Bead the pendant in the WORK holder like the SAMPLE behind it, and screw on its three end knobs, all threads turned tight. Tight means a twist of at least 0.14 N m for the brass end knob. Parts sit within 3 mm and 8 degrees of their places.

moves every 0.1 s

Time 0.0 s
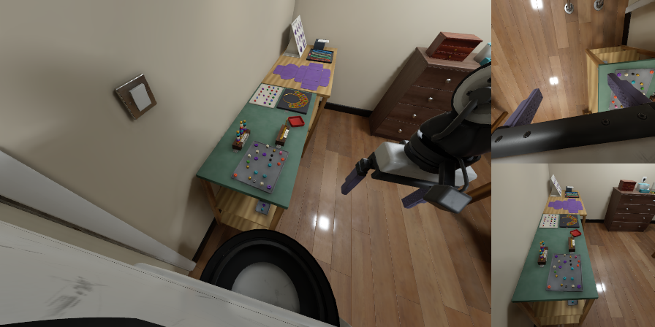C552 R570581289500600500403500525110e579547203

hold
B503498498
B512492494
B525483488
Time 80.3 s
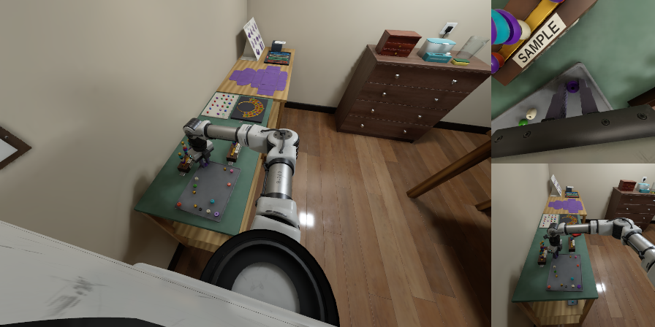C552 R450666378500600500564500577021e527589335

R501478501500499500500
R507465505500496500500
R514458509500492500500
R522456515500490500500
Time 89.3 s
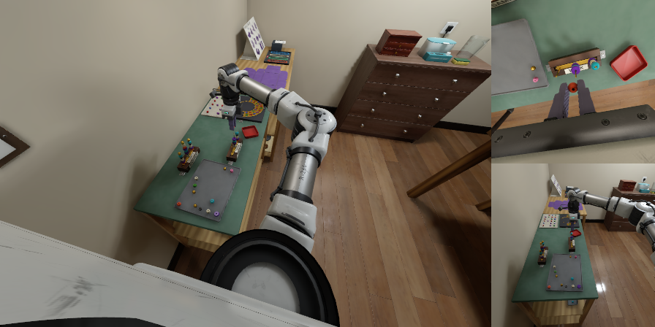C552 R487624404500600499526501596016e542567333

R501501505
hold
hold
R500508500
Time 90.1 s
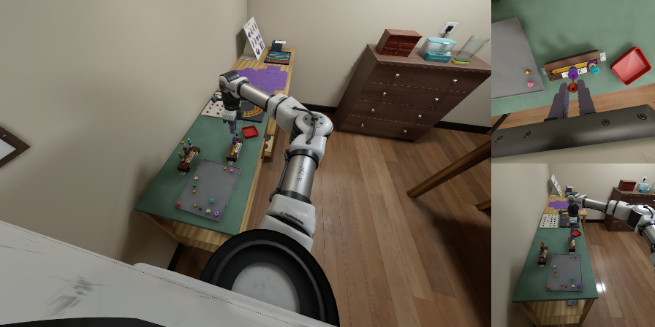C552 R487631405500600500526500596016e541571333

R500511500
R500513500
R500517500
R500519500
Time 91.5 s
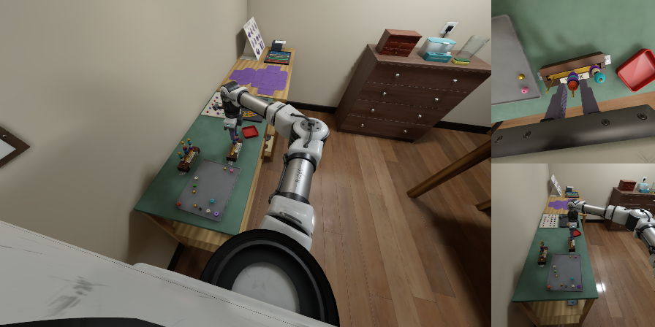C552 R487640405500600500526500596023e541575333

R498470498
R495469494
R485478484e503493498
R475489472e504498498
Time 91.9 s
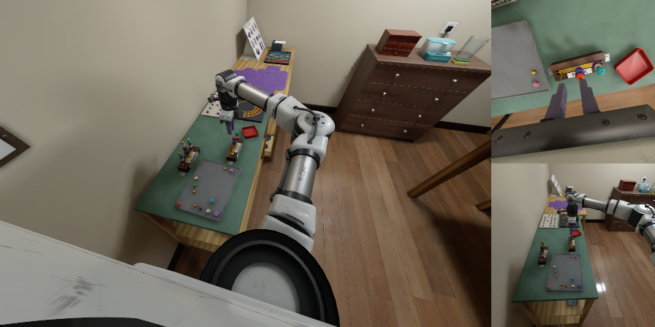C552 R483629400500600500526500596023e542570333

R468499464e501500500
R466505462
R465515462
R467524464
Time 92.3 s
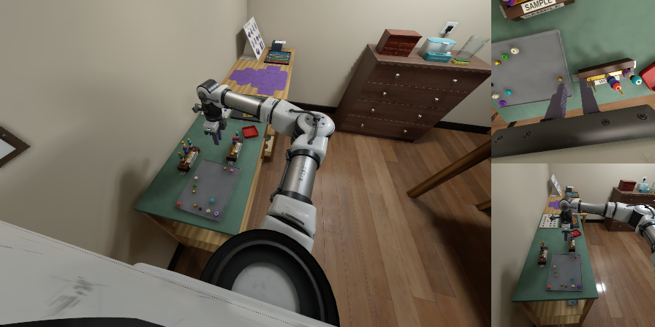C552 R469632385500600500526500596023e542570333

R468530465
R468531466
R468531466
R469531466
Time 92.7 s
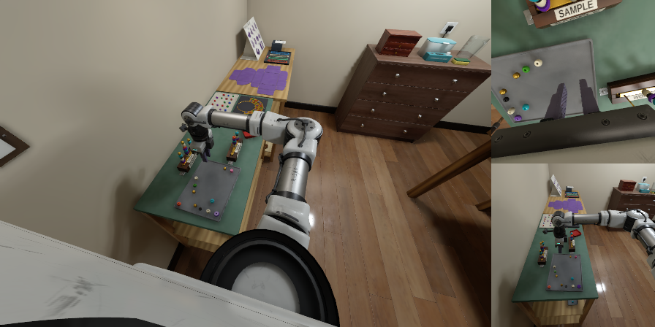C552 R455645371500600500526500596023e538576335

R470531466
R472529468
R477523475
R484516483
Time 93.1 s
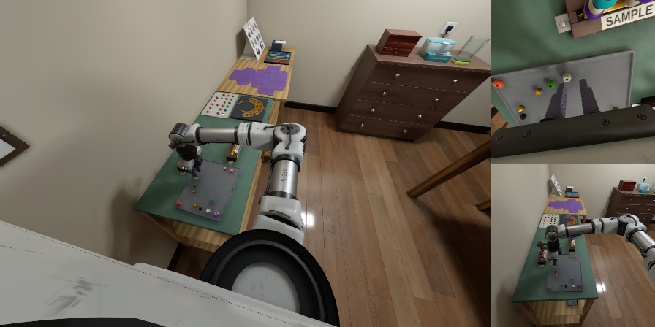C552 R445655359500600500526500596023e531582337

R492508491
hold
hold
R500500501
R500501501
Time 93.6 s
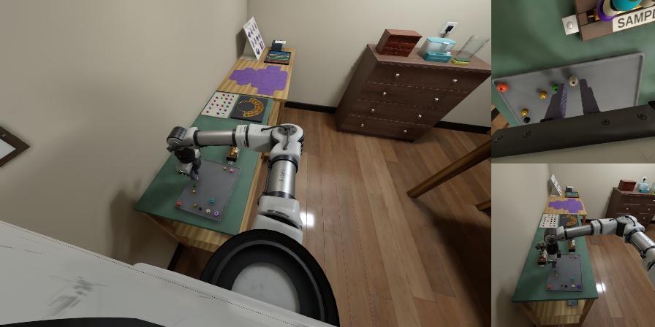C552 R443657358500600500526500596023e530583337

R500506500
R500511500
R500514501
R500513501
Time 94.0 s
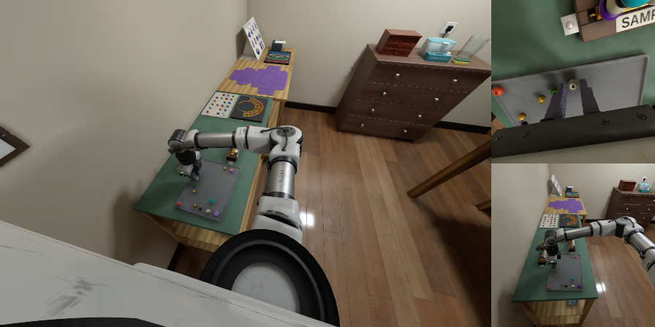C552 R443661358500600500526500596023e529585337

R500508500
hold
R500500500
R500500500500500500488
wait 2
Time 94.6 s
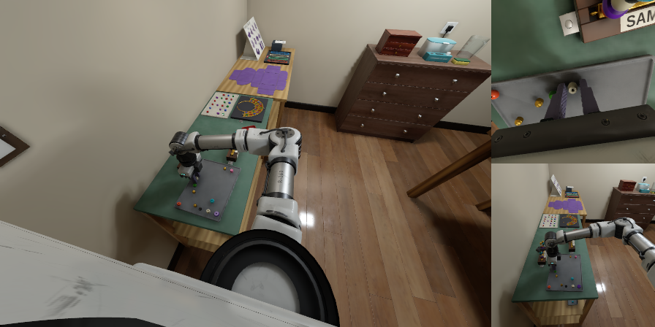C552 R443663358500600500526500596023e529586337

hold
hold
hold
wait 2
R500489500
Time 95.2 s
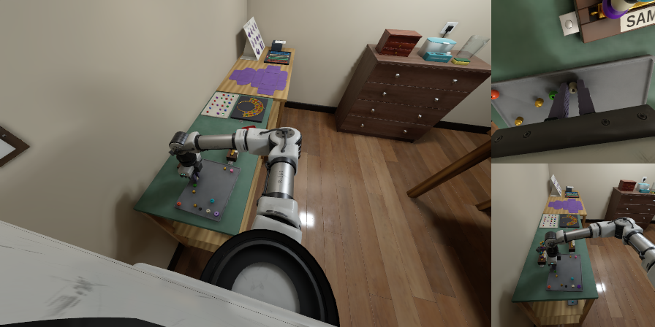C552 R443662358500600500526500596015e529586337

R501477501
R508465509e508484499
R517460518e514481497
R525462527e518482495
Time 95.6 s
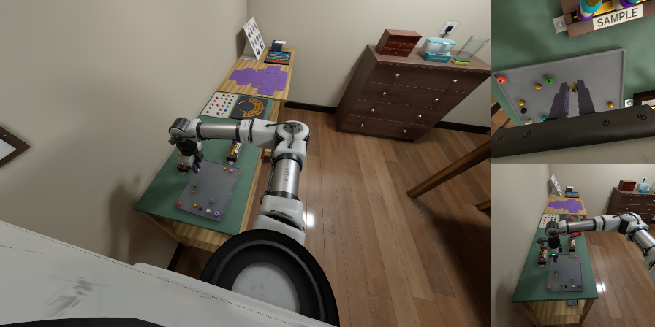C552 R448648363500600500526500596015e532580337

R530467533
R533470536
R533470536
R534471535
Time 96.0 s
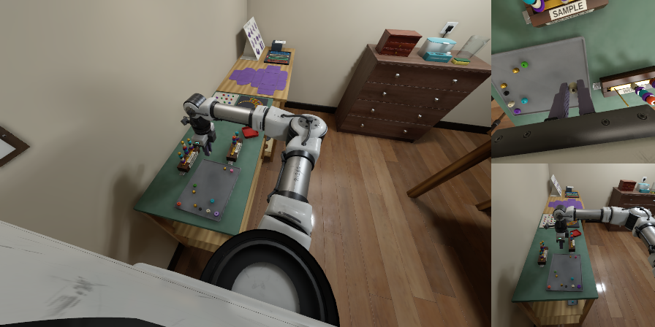C552 R461635377500600500526500596015e539573334

R533471536
R534474537
R534477539
R536486539
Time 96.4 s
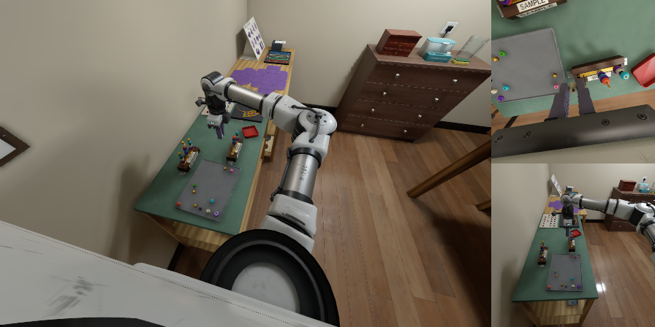C552 R476625393500600499526501596015e542568333

R535493539
R529499531
R520500522
R510500511
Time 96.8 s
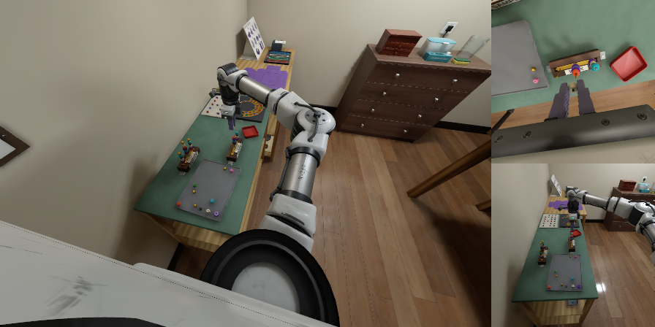C552 R487624404500600499526501596015e541568333

R503500504
hold
hold
R500508500
R500516501
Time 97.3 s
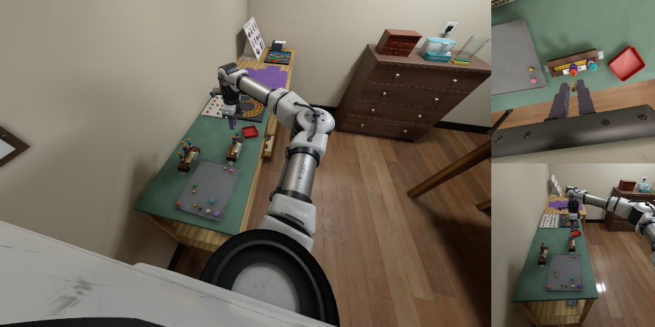C552 R487625405500600500526500596015e541568333

R500519501
R500516501
R500513500
R500512500
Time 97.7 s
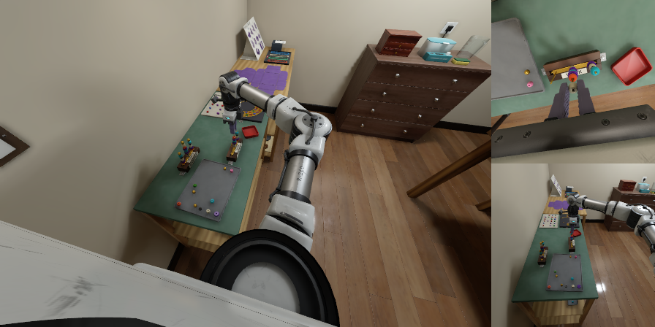C552 R487632405500600500526500596015e541572333

R500514500
R500516500500500500510
R500511500500500500507
hold
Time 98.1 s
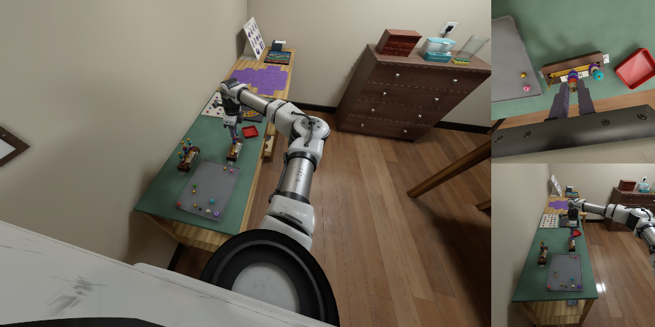C552 R487638405500600499526501596021e541574334

hold
hold
hold
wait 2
R500490500
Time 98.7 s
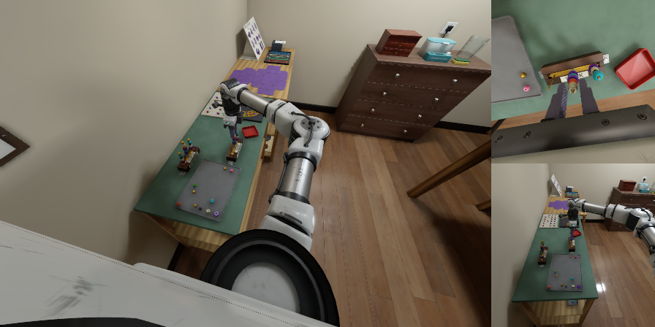C552 R487638405500600500526500596022e541574334

R499480499
R495475493
R489479484
R480488471
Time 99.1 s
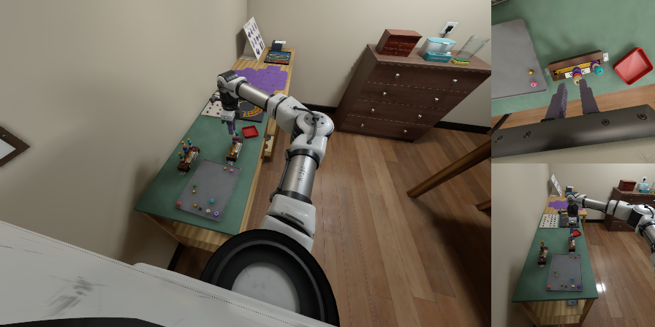C552 R485629402500600500526500596022e542570333

R473497461500501500500
R469504456e508503496
R468508455e503505499
R469514456499501500500e499507501
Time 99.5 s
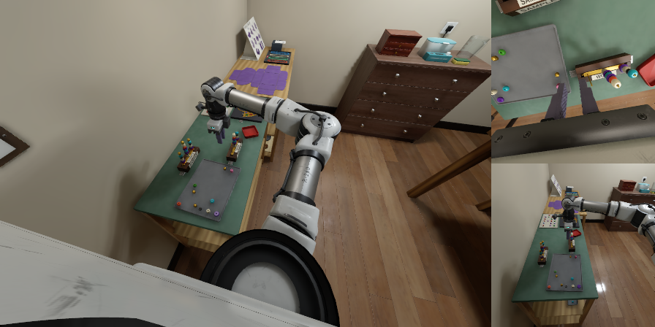C552 R473629385500600500527500596022e545570332

R469519456499501500503e497509502
R469521457
R470520457500501500500
R470520457
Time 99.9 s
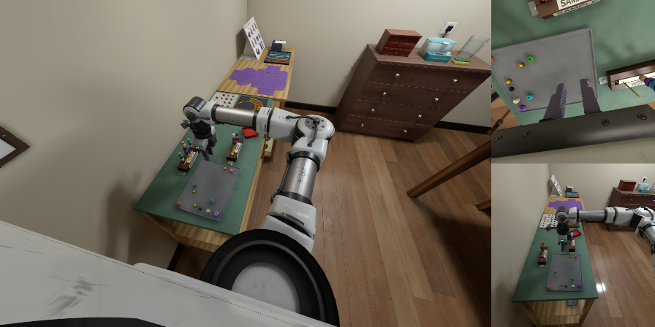C552 R460637367500600500528500596025e542573333

R470521457
R469521457
R470521458
R469520457499501501500
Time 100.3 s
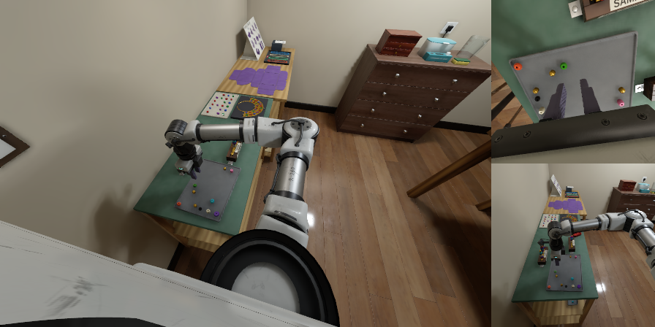C552 R447646349500600500529500596025e535577336

R470520457e475516507
R470520458500501500500e472517507
R472519461
R477515468
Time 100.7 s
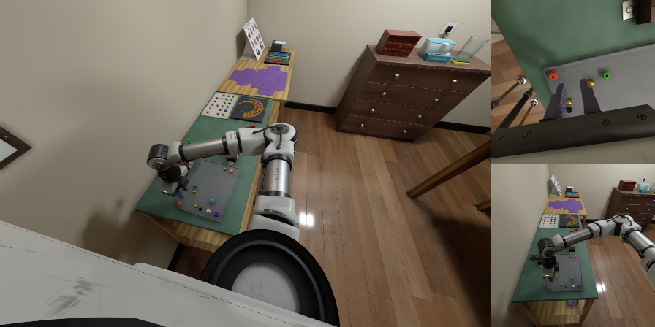C552 R434656330500600500530500595025e523585337

R484510478
R492505488
hold
hold
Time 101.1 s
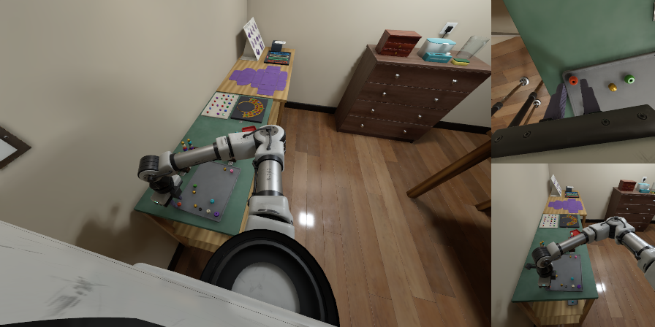C552 R430658326500600500530500595025e518586340

hold
hold
R500506501
R500512501
R500514501
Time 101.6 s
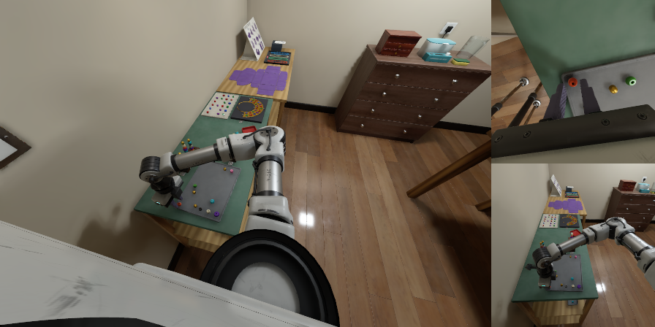C552 R430660326500600500530500595025e518587340

R500512500
R500508500
hold
hold
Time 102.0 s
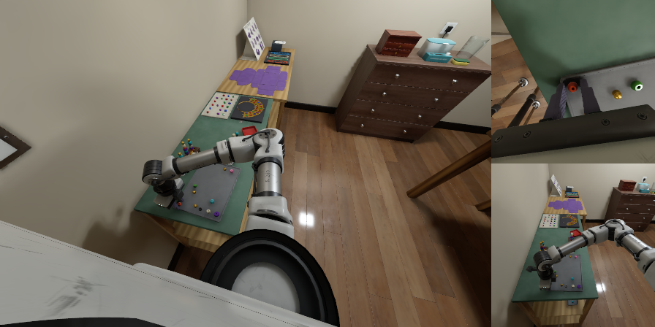C552 R430663326500600500530500595025e518589339

R500500500500500500487
hold
hold
hold
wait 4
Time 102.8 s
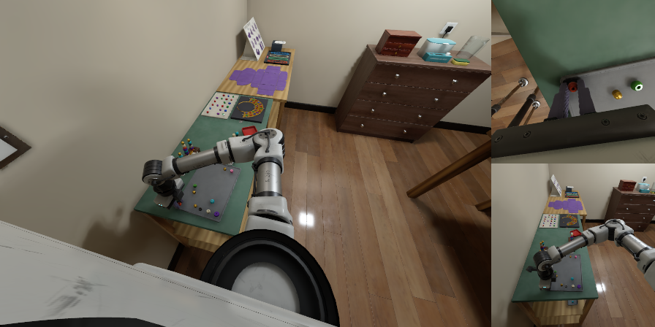C552 R430663326500600500530500595016e518589339

R500489500
R501479502
R507471509
R514469517
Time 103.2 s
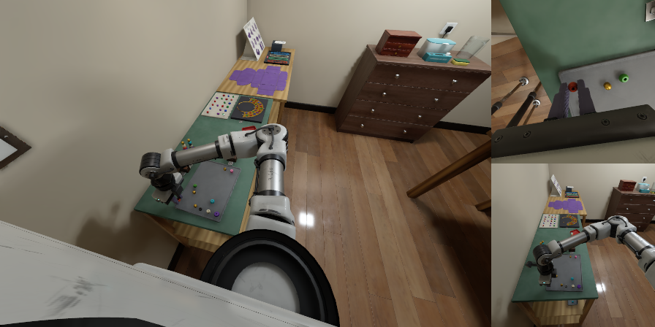C552 R432655329500600500530500595016e520585340

R523473528
R529480537500499500500
R532484541
R532486541
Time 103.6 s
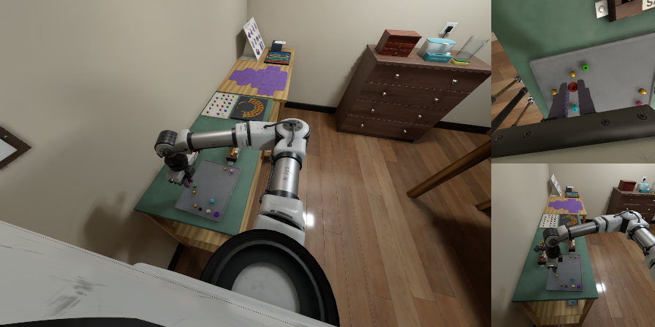C552 R442647341500600500529500596016e532578337

R532486541500499500500e526493491
R533486541e524495491
R533486541e522496491
R532485542500499500500
